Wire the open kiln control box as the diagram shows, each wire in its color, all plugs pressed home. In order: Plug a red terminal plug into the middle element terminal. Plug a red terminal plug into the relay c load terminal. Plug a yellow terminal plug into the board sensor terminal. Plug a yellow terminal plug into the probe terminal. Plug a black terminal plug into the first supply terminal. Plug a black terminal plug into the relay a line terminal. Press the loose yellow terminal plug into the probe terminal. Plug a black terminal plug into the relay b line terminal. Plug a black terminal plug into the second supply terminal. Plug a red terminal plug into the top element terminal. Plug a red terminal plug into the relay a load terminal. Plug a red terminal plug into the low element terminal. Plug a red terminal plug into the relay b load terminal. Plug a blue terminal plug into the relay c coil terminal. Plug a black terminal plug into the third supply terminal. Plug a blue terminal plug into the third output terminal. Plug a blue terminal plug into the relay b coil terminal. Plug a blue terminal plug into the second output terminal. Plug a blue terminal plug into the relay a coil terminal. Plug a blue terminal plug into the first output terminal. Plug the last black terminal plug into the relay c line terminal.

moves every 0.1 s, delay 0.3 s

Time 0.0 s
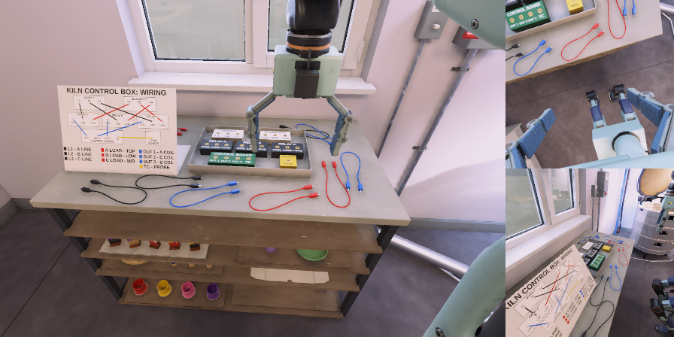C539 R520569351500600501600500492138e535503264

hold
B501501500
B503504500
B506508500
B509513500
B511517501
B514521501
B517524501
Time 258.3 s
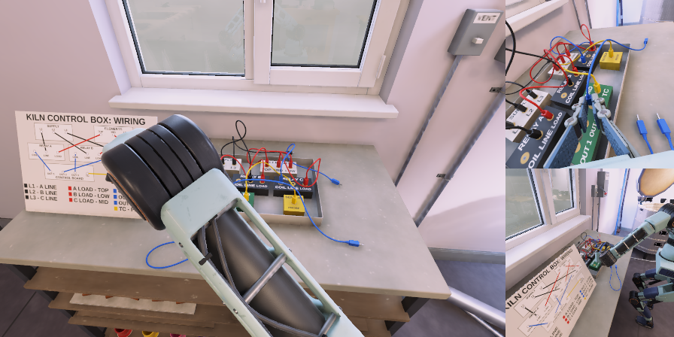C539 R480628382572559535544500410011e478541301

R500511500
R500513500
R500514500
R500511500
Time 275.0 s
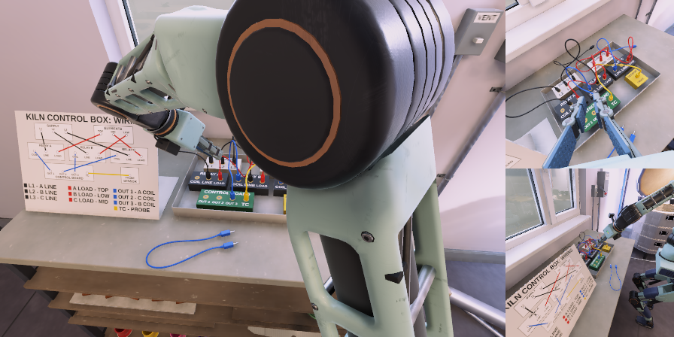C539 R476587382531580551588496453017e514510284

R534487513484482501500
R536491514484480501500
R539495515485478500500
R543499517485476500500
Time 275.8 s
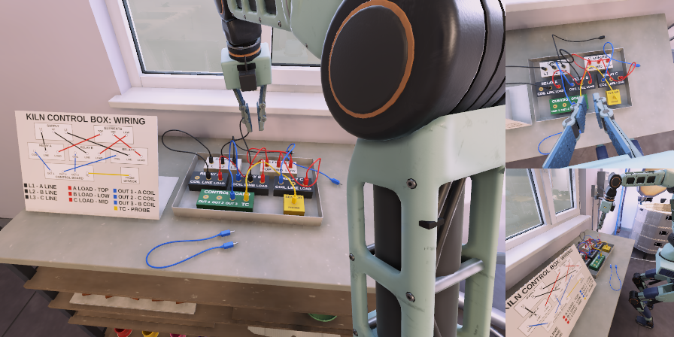C539 R504576392509597522599489508017e527512294

R550523520488471495500
R548529520489471494500
R547534519489472493500
R544541518490473491500
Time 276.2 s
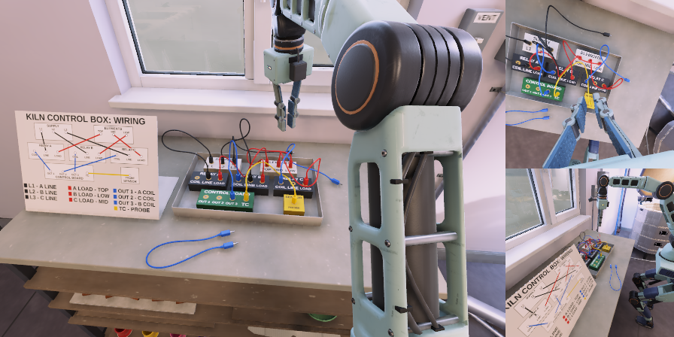C539 R528582401508600503584492553017e536526316

R539547517491474490500
R533553514491476489500
R525554512493480490500
R516551508495485492500
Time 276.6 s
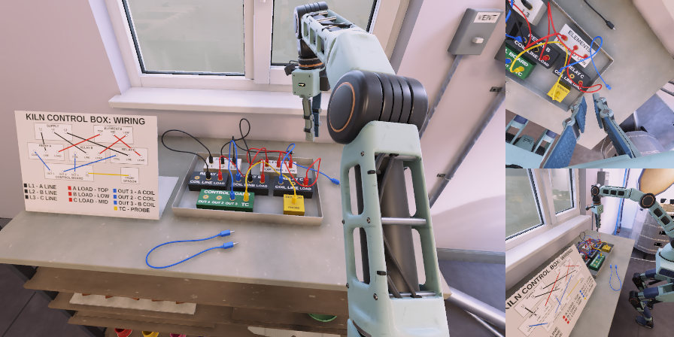C539 R548598410520598492555496584017e539541329

R509542504497491494500
R503533502499495497500
R501521502
R500511501
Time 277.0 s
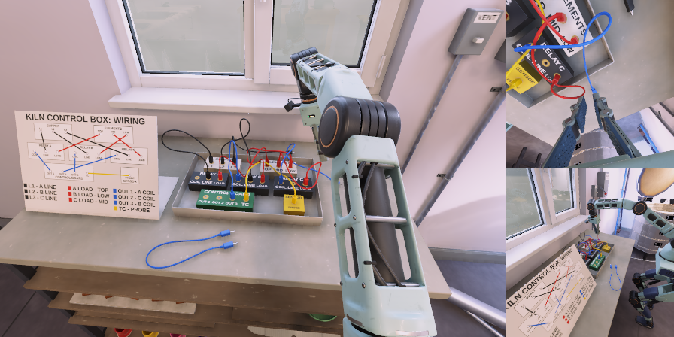C539 R558620414534593489531500595017e539550335

hold
R499500500
hold
hold
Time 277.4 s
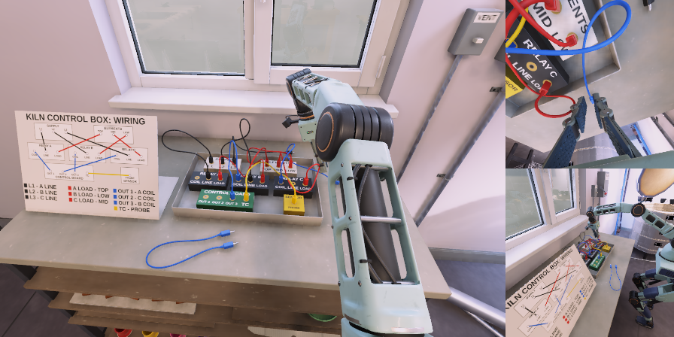C539 R558628414536593489528500596017e539551335

hold
hold
R500499500
hold
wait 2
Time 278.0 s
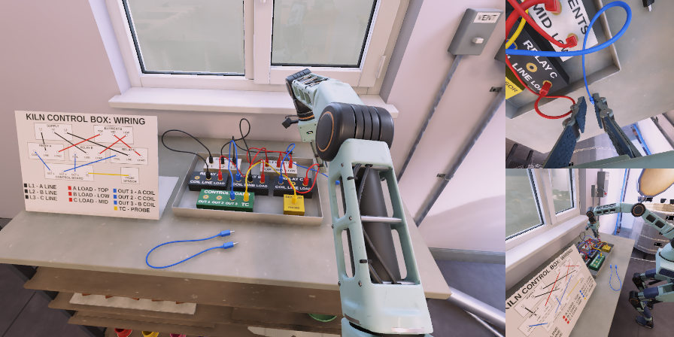C539 R558628414536593489528500596017e539551335

R508502498500499499509
R515504495500498499500
R518508494499497499500
R517512495499497498500
R514517496500498498500
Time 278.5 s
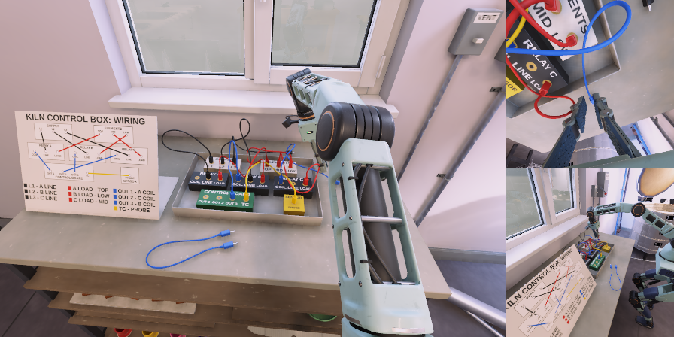C539 R561629414537592490527500596021e540549334

R510518496500498499500
R506517497
R504515499
R502511500
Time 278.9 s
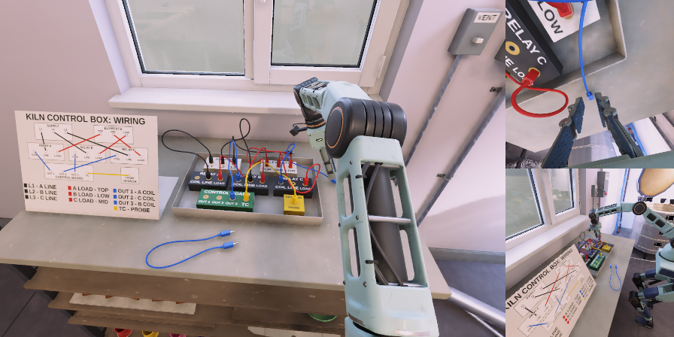C539 R567634412539592490524500597026e542548333

R501508500
R500504500
R500502500
hold
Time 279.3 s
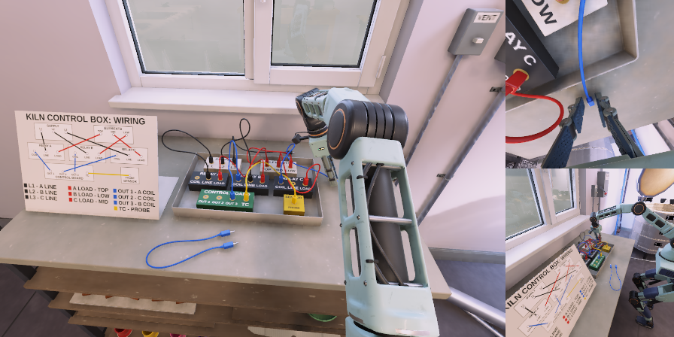C539 R569640411539591490523500597026e543550334

hold
R500501500500500500474
hold
R500500500
hold
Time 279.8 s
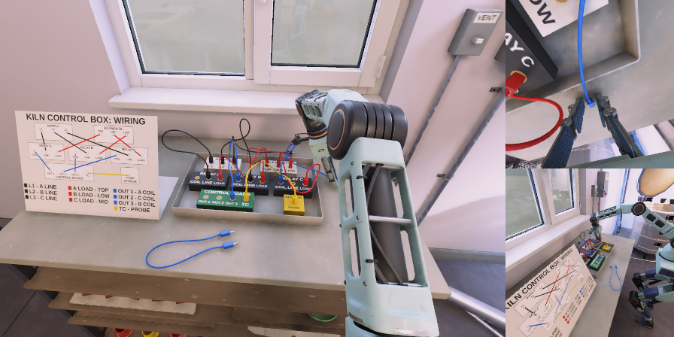C539 R569640411539591491523500597025e543550334

hold
hold
hold
hold
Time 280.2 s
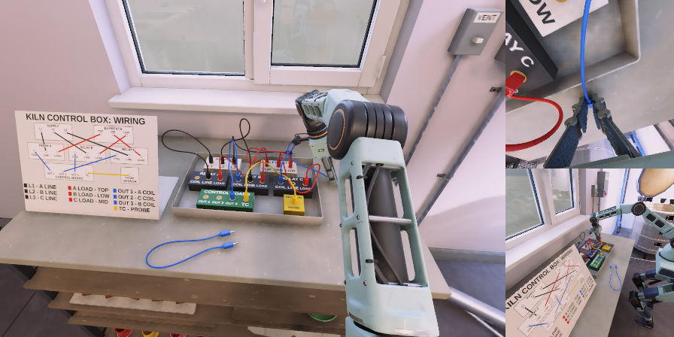C539 R569641411539591491523500597011e543550334

hold
R500492500
R499482501
R498469502
R496460504501502500500
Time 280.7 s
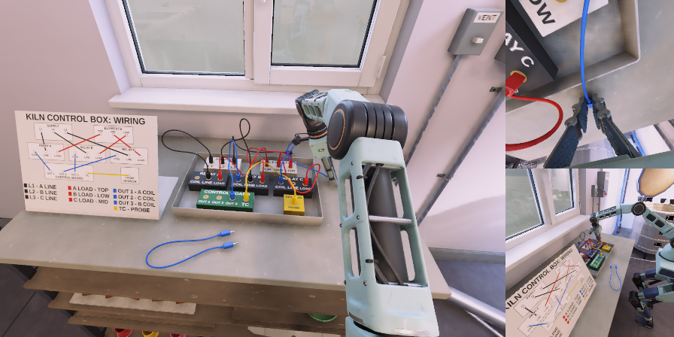C539 R569640411539591491523500597011e543549334

R493448506504511501500
R488439507508520502500
R482441506511526503500
R476447504513529504500
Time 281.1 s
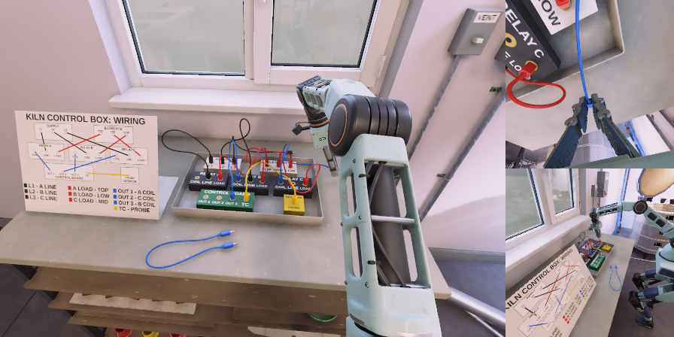C539 R567626412539592491526498597011e541546332

R470457500513529504500
R465462496513530504500
R462470492512530504500
R461477489512529504500
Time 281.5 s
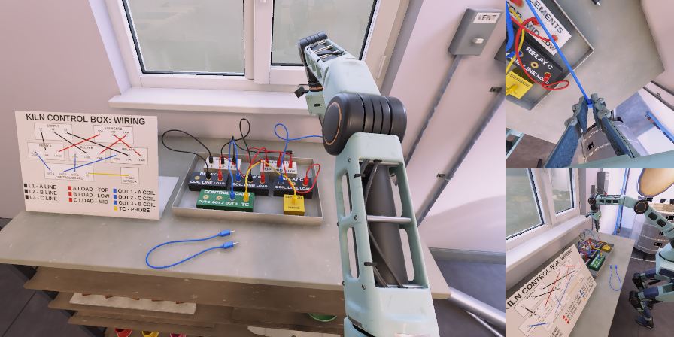C539 R559601415531595494561485578011e538544331

R461482486513530504500e492466472
R461485483514530504500
R462490480516527502500
R461494478518526501500
